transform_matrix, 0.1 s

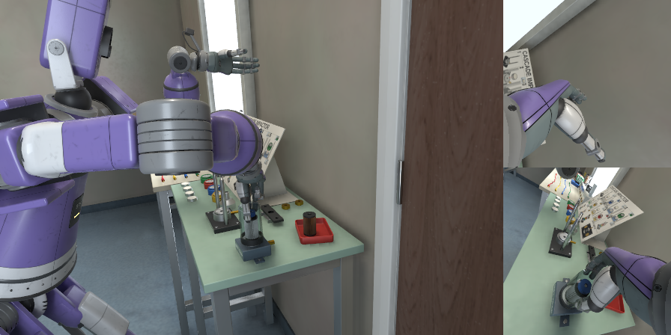R 442 57 116, 1 -1 -100, 18 98 -1, 50, tips 16 14 124, 24 80 125, 6 79 125, -10 43 56. L 482 400 498, 94 -33 3, -32 -90 28, 96, tips 15 12 123, 21 -106 124, 4 -106 125, -13 -107 122. Base. Camera 442 -757 473, 1 96 -28, 100 -4 -8
right matrix: -0.983 0.181 0.008 0.442 0.181 0.983 -0.008 0.057 -0.009 -0.006 -1.000 0.116; gripper: 0.050; thumb: 0.016 0.014 0.124; index: 0.024 0.080 0.125; middle: 0.006 0.079 0.125; ring: -0.010 0.043 0.056
left matrix: 0.060 -0.323 0.944 0.482 0.275 -0.904 -0.327 0.400 0.959 0.280 0.035 0.498; gripper: 0.096; thumb: 0.015 0.012 0.123; index: 0.021 -0.106 0.124; middle: 0.004 -0.106 0.125; ring: -0.013 -0.107 0.122
base: 0.000 0.000 0.000

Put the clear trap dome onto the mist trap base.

right matrix: -0.884 0.467 0.000 0.440 0.467 0.884 -0.006 0.057 -0.003 -0.005 -1.000 0.112; gripper: 0.035; thumb: 0.019 0.050 0.115; index: 0.022 0.062 0.122; middle: 0.006 0.063 0.121
left matrix: 0.061 -0.323 0.944 0.483 0.275 -0.904 -0.327 0.400 0.959 0.280 0.034 0.498
